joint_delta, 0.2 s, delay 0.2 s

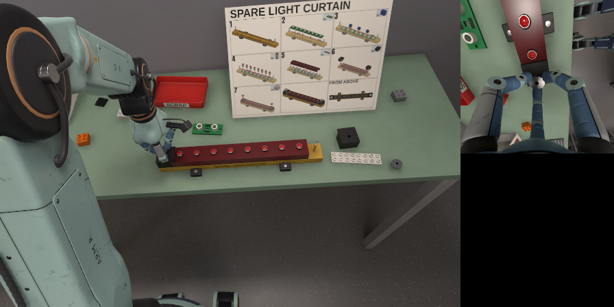R joints -2 14 117 0 40 -137, 397 16 73, -1 0 -100, -75 66 1, 20, tips 0 -18 146, 16 8 146, -15 9 146. Torso joints 253. Base. Camera -29 -196 722, 53 5 -85, -3 -100 -7

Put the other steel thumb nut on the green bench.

R500497499501503211485t500516492i480486487m518488489 B500500500
